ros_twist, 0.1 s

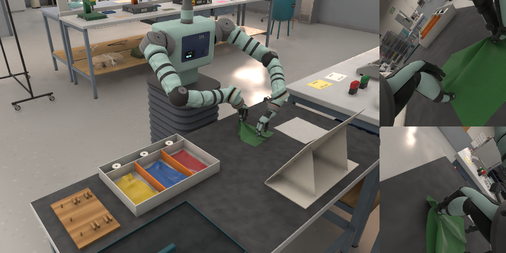R 349 90 49, 0 1 -100, 3 100 1, 0, tips 12 41 104, 19 38 104, 4 45 107. L 485 94 33, 0 0 -100, -7 100 0, 43, tips 13 -13 104, 18 -71 106, 4 -67 105. Base. Camera 1298 -1072 856, -66 56 -50, 65 76 0

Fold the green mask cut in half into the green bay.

right_twist: {linear: {x: 0.000, y: 0.000, z: 0.000}, angular: {x: 0.00, y: 0.00, z: 0.00}}
right_gripper: {position: 0.000}
right_thumb: {thumb_x: 0.000, thumb_y: 0.000, thumb_z: 0.000}
right_index: {index_x: 0.000, index_y: 0.000, index_z: 0.000}
right_middle: {middle_x: 0.000, middle_y: 0.000, middle_z: 0.000}
left_twist: {linear: {x: -0.001, y: 0.002, z: -0.003}, angular: {x: 0.00, y: 0.00, z: 0.00}}
left_gripper: {position: 0.041}
left_thumb: {thumb_x: 0.000, thumb_y: 0.000, thumb_z: 0.000}
left_index: {index_x: 0.000, index_y: 0.000, index_z: 0.000}
left_middle: {middle_x: 0.000, middle_y: 0.000, middle_z: 0.000}
cmd_vel: {linear: {x: 0.000, y: 0.000}, angular: {z: 0.00}}
